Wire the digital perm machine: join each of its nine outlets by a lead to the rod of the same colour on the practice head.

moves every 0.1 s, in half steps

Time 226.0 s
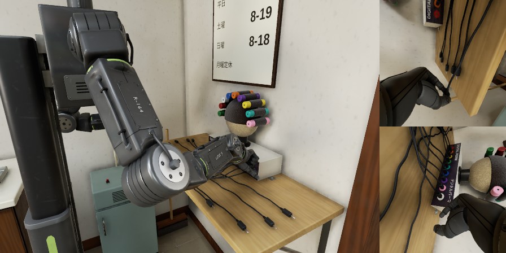C517 R556595410567573489516500599009t513524605i513556606m505536562r492533555l482533549e482551326 L453595518479573565405500469002t513471605i513450605m506463556r491466551l482466545e366557461

R521504448500546500500l501500501 L539440475500544500500t501492498i501508498r500499499
R521504448500544500500 L542448474500546500500t501491497i501509497m500499498r500499498l500500499
R521504448500544500500 L546460469500546500500t501490497i502510497l500499498
R521504448498544499500 L550474467500546500500t501489496i502511496m500500498r500499498
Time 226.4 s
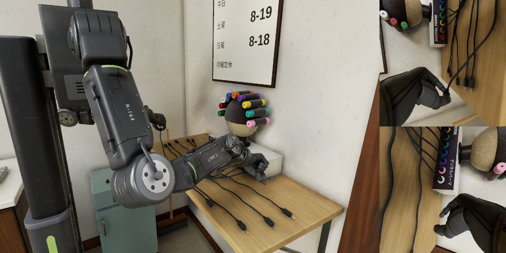C517 R560596401562573472542500591009t513524605i513556606m505536562r492534555l482533550e475556330 L462585514497573568400499496002t513471605i513450606m506462555r492465549l482465544e364554473

R521504448500544500500 L557490461500544500500t501488496i502511496m500500498r500499498
R520504450500544500500 L562500460500544500500l500500499
R520504450500544500500 L566508457500546500500
R520504450500544500500 L565510459500546500500
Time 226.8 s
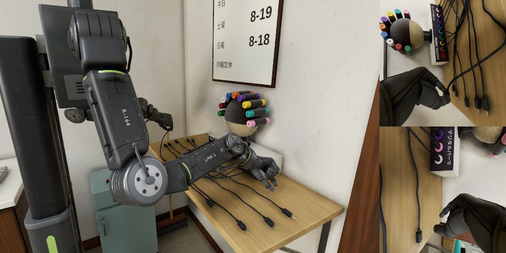C517 R564596391552573456564500576009t513524605i513556606m505536562r492534555l483533550e471560336 L473585507515573567403499523002t513471604i513450605m506462553r492464547l481465543e368552484

R520504450500544500500 L563512458498546499500
R522506451500544500500 L563512458498546499500
R522512455500542500500 L563512458498546499500
R522518464500538500500 L565514459500546500500
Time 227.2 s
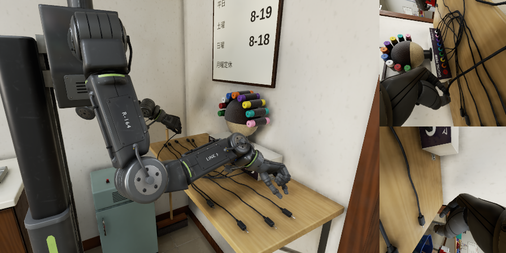C517 R568596383539573444582499557009t513524605i513556606m505536562r492534555l483533550e470562343 L486586501533573560413499549002t513471604i513450605m506462553r492464547l481465543e376551494

R520530478499532502500 L567522460500546500500
R515538492500524500500 L566528461500546500500
R507530499500514500500 L565534463498546499500
R503516499 L562538464498546499500
